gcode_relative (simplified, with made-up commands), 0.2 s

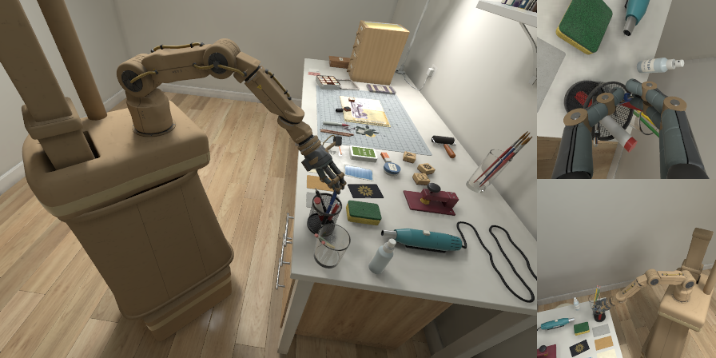R 374 -457 138, 22 -71 -66, -21 -70 68, 2, tips 0 -9 121, 10 6 122, -10 9 123. Camera -113 -727 609, 49 56 -66, 79 -61 7

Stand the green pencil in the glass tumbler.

G91 G1 X-9.9 Y-5.8 Z5.3 A0.5 B-4.8 C-6.3 S0.3
